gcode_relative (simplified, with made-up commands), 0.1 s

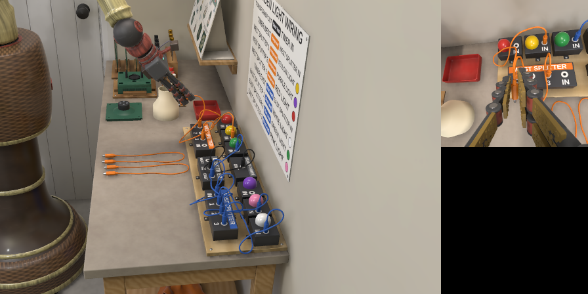R 591 -480 167, 62 2 -78, -16 -98 -15, 10. Base. Camera 179 -1851 831, 31 80 -51, 94 -34 5

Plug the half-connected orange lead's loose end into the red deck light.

G91 G1 X26.7 Y-2.7 Z0.7 A-2.1 B-3.9 C0.1 S6.8
